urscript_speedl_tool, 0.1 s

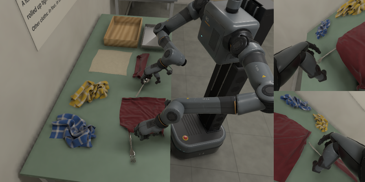R 85 862 875, 0 100 0, -99 0 13, 42, tips 17 8 118, 27 88 123, 6 44 75, -13 41 66. L 49 859 507, -1 100 0, 100 1 9, 43, tips 17 -7 119, 27 -89 124, 6 -44 75, -13 -41 67. Base. Camera 963, 1 73 68, 100 -1 0

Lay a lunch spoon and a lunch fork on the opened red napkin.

speedl(in_tool([-0.035, 0.018, 0.017, 0.00, 0.00, 0.14]), a=5) # right
rq_move(184) # right
set_thumb([0.001, 0.034, -0.004]) # right
set_index([-0.004, -0.045, -0.043]) # right
set_middle([0.000, 0.000, 0.000]) # right
set_ring([0.000, 0.000, 0.000]) # right
speedl(in_tool([-0.002, -0.035, 0.020, 0.00, 0.00, -0.04]), a=5) # left
rq_move(182) # left
set_thumb([0.001, -0.039, -0.015]) # left
set_index([-0.004, 0.042, -0.047]) # left
set_middle([0.000, 0.000, 0.000]) # left
set_ring([0.000, 0.000, 0.000]) # left
set_base([0.000, 0.000, 0.00])
